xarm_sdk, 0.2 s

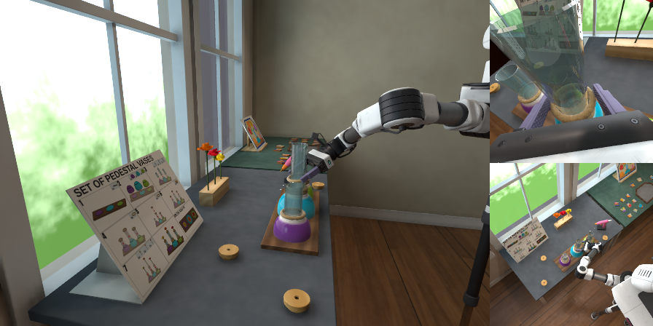R 770 110 942, 62 59 -52, 69 -72 0, 80. Base. Camera 506 1096 1255, 42 -87 -26, -90 -44 0
arm.set_servo_cartesian([770.3, 110.0, 942.2, 179.9, -58.7, 43.8])
arm.set_gripper_position(621)
base.move(0.0, 0.0, 0.0)

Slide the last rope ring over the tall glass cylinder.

arm.set_servo_cartesian([770.3, 110.0, 920.3, 179.8, -58.6, 43.9])
arm.set_gripper_position(578)
